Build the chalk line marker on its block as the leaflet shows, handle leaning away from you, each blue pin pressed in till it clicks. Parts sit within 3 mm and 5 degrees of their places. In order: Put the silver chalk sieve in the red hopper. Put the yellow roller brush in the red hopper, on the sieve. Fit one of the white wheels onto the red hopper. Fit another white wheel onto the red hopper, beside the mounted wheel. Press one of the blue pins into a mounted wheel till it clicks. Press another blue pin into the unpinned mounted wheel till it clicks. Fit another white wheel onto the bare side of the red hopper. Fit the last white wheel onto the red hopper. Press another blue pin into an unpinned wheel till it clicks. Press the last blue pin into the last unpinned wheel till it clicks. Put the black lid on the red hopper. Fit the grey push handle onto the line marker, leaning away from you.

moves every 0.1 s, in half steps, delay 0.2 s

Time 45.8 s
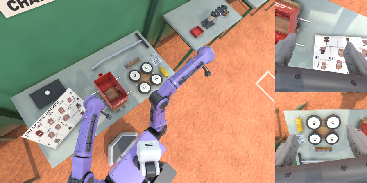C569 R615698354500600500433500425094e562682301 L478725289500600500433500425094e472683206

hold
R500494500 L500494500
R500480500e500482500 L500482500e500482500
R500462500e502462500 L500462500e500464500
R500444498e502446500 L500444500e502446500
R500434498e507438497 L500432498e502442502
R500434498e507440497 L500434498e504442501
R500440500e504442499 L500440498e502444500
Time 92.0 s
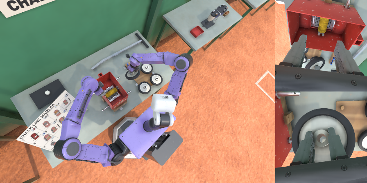C569 R533771385499600501570500571029e597670356 L478743331520597517437500578055e454679240

R472466460479546488500
R470466459477544488500
R470468459475544488500e482506514
R468468459476546490500e492514524
R466468460476546492500e502520532
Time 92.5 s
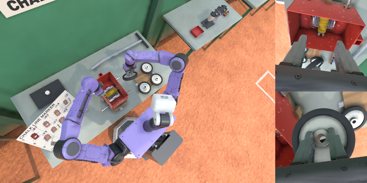C569 R528764377507599486589500546029e590669355 L478743331520597517437500578055e454679240

R466470458477546494500e511524535
R466470458475546497500e513526534
R463472456475546497500e517530537
R463474456473546499500e522536543
R461476456476546501500e524536540
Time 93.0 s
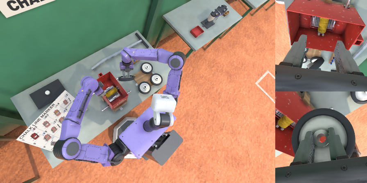C569 R521758369505595468599500516029e590672360 L478743331520597517437500578055e454679240

R459478457474546503500e528540540
R459478457474546503500e527536534
R457480455474546505500e529540535
R457482457475546507500e529538533
R455488458475546509500e533544535
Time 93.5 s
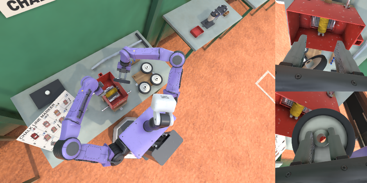C569 R513754361492588452599500484029e594679368 L478743331520597517437500578055e454679240

R455492458476544511500e532542531
R453496458478546512500e532548531
R453500458478546512500e532552531
R456504459478546514500e532554529
R456510463479546516500e530552527
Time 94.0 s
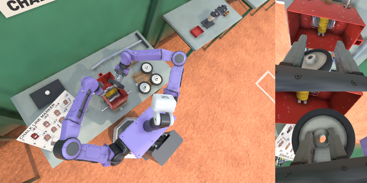C569 R504752352472578444589500455029e600687374 L478743331520597517437500578055e454679240

R459516467481544518500e526546521
R464518470483540515500e519538517
R473518477486532513500e514528512
R481512483490524510500e510520508
Re507512505
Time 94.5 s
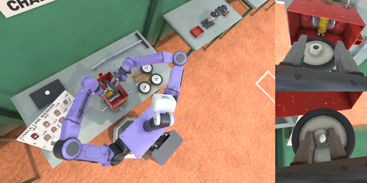C569 R495754345447566447571500429029e605696379 L478743331520597517437500578055e454679240

hold
hold
hold
L509504506
L519512515
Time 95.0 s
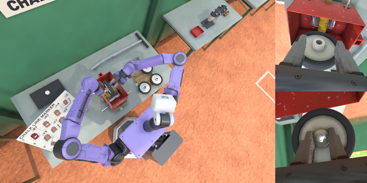C569 R493755343439562450563499422029e606699380 L478743331520597517437500578055e454679240

L533530524
L538548529500500498500
L535562526
L526566520
L516556511500500500500
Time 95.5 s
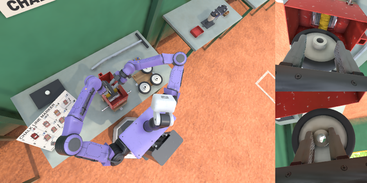C569 R493755343439562450563499422029e606699380 L483748335520597516437500578055e455679244

L509540504
hold
hold
hold
L500500500
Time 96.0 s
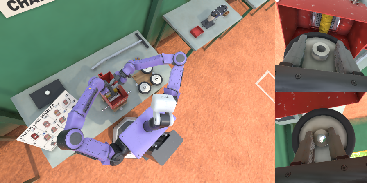C569 R493756343439562450563499422029e606699380 L485757337521597516437501578055e455681250

L500500500500500500460
L500500500500500500460
L500500500500500500460
L502500500500500500490
L502500500500500500490
L502500500500500500490
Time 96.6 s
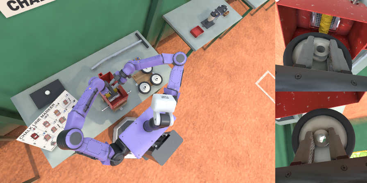C569 R493756343439562450563499422029e606699380 L485757337521597516437501578029e455681250

hold
hold
R498500498500502500523
hold
R500500498 L500498500
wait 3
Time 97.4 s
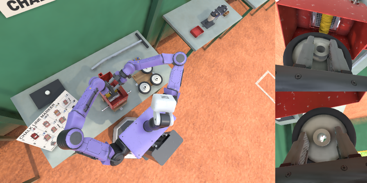C569 R493755343439562450563499422052e606699380 L486757337521597516437501578029e455681250

R505496503 L493498495502500502500e490506492
R510490508 L481498487505500503500e488506478
R521482516502500500500 L456498472510500508500
R538474528504500497500 L426500455517500513500
R553478535507504493503 L401504439522500518500
R566496536513506483500 L383516430526500521500
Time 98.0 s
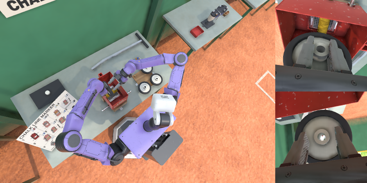C569 R494754345439562451562499422052e608699380 L482757335518596519437497578029e454681247

R571522533520510474500 L383536439529500523500e464538385
R575546533524514465500 L392562455529502523500e465548409
R577562532527516460500 L411590480529502523500e468546449
R579568532529516458500 L436612504527500525500e477534494
R583570531528516456500 L459614520525500524500e483524528
